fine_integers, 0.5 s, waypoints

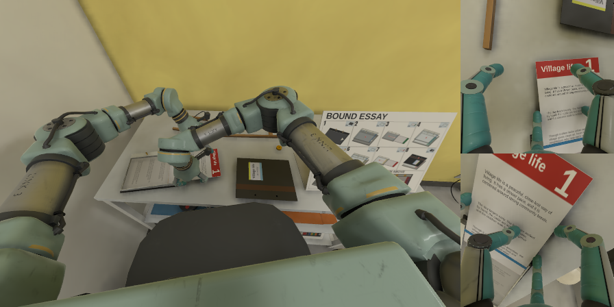R 433 94 806, 23 -1 -97, -97 -1 -23, 64, tips 0 -40 146, 34 20 146, -35 20 147. L 576 37 830, -16 -45 -88, -86 -37 34, 120, tips 0 68 147, 59 -34 147, -59 -34 146. Base. Head -8 51. Camera 102 -10 1341, 62 -9 -78, -14 -99 0
43265,9368,80559,-21154,20890,-2642,6358,0,-3976,14644,3428,1971,14638,-3481,1987,14658,57555,3735,83042,22661,-13846,1418,11991,0,6759,14696,5880,-3405,14687,-5925,-3403,14626,0,0,0,-1409,8887

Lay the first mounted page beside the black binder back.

43400,10401,80535,-21124,20881,-2660,6199,0,-3945,14642,3461,1766,14709,-3382,1697,14659,57479,4783,82878,22686,-13668,1431,11950,0,6821,14689,5820,-3370,14653,-6022,-3004,14726,0,-57,-4,-1406,8887
